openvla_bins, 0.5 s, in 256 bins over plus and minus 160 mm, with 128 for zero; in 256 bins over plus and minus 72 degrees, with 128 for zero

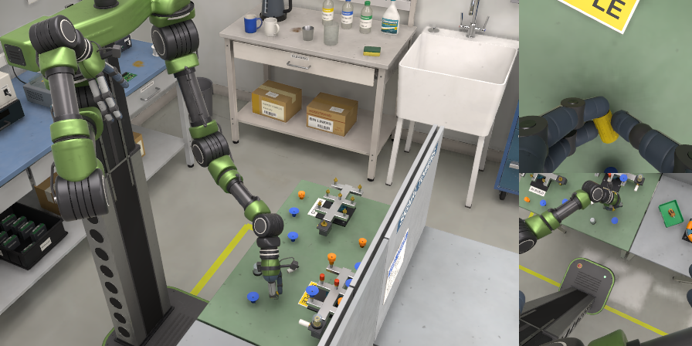R -346 -183 1383, 42 69 59, 1 65 -76, 126, tips 0 -75 146, 12 74 147, -12 74 147. L 53 382 1803, 16 80 58, -12 59 -79, 5, tips 0 13 145, 12 -6 145, -12 -12 147. Base. Camera 2285, -3 -80 -61

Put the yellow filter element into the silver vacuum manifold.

128 128 128 128 128 128 255 128 128 128 128 128 128 128 128 128 131 72 164 120 188 112 0 128 127 128 128 128 128 128 129 127 128 128 128
